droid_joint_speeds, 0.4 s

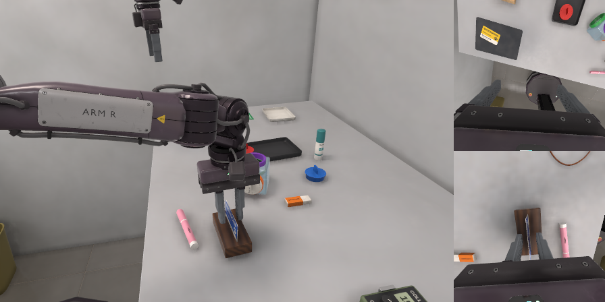R joints 24 6 -9 55 -26 -78 -55, 551 -213 61, -1 -6 -100, -100 8 0, 26. L joints 109 45 -122 98 -70 10 141, 499 253 317, 0 0 -100, 0 -100 0, 110. Torso joints 931. Base. Camera 398 -650 446, 29 84 -46, 94 -34 -4

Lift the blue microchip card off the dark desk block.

[0.00, 0.00, 0.00, -0.01, 0.00, 0.00, 0.00, 1.00, 0.00, 0.00, 0.00, 0.00, 0.00, 0.00, 0.00, 0.00, 0.000, 0.000, 0.000, 0.000]
